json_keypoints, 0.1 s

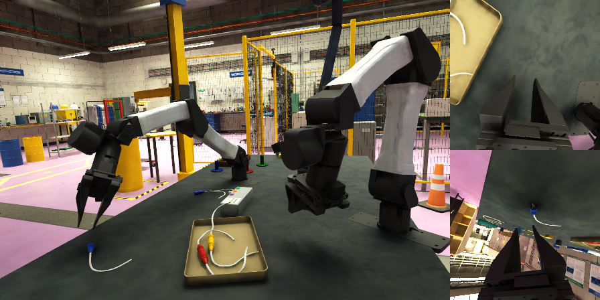R 658 -90 911, 41 61 -67, -90 17 -40, 29. L 254 178 921, -5 -30 -95, -98 19 0, 36. Camera 717 576 1159, -55 -82 -16, -82 57 -6
{"right": {"points": [608.7, -164.2, 991.8, 680.2, -94.6, 920.9, 636.3, -86.4, 901.5]}, "left": {"points": [260.6, 213.6, 1035.0, 227.0, 182.7, 920.6, 281.6, 172.3, 920.8]}}

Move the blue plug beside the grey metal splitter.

{"right": {"points": [608.7, -164.2, 991.9, 680.1, -94.5, 920.9, 636.2, -86.3, 901.5]}, "left": {"points": [256.6, 214.3, 1034.5, 222.4, 183.1, 920.4, 277.3, 174.6, 919.8]}}
